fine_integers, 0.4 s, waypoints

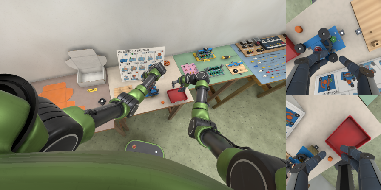R 626 -147 132, 5 20 -98, -22 -95 -21, 36, tips 0 -27 145, 12 26 147, -12 26 147. L 613 83 119, -1 -3 -100, 14 99 -3, 27, tips 0 23 145, 12 -22 147, -12 -22 146. Base. Head 13 63. Camera 97 13 964, 44 10 -89, 22 -98 0
62551,-14735,13201,-29117,3340,-364,3551,0,-2704,14533,1152,2550,14671,-1151,2564,14658,61348,8255,11861,-2168,-31272,529,2739,0,2288,14528,1152,-2166,14669,-1152,-2154,14611,0,0,0,2234,11041

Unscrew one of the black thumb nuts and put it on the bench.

62546,-14772,13259,-29121,3342,-364,3689,0,-2711,14528,1151,2585,14679,-1151,2585,14666,61228,8330,11844,-17015,-26242,373,2663,0,2301,14522,1152,-2135,14662,-1152,-2034,14600,35,21,0,2213,11011
